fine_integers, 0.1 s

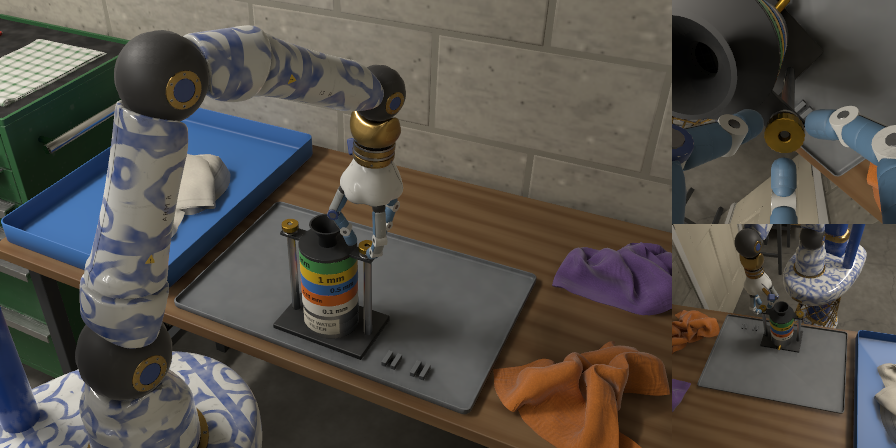R 470 37 208, -3 6 -100, 61 -79 -7, 32, tips 0 -24 147, 21 12 146, -21 12 146. Base. Camera -129 -690 912, 49 65 -58, 79 -61 -3
47039,3736,20816,-29091,-9924,94,3244,0,-2387,14659,2082,1230,14604,-2137,1220,14638,0,0,0

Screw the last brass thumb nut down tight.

47039,3739,20394,-25528,-17133,-114,3317,0,-2487,14659,2040,1233,14597,-2187,1175,14625,6,3,0
